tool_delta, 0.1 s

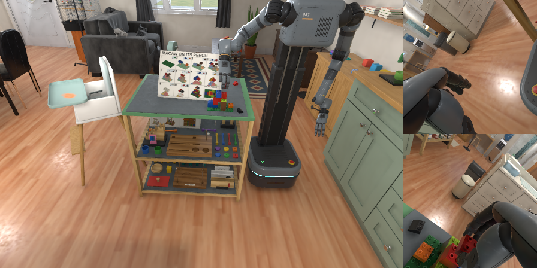R 153 557 1269, -2 100 1, -6 0 -100, 25, tips 18 25 124, 25 68 125, 6 67 124, -14 43 56. L 904 979 1413, 14 97 -20, 53 9 84, 96, tips 17 13 122, 29 -106 123, 6 -107 125, -18 -107 121. Base. Camera 1520, 1 59 81, 100 -2 0

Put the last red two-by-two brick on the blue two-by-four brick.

R500500500500500500485t503531489i499483495m500486494r500500500 L500499500i500500500m500500500 B500500500
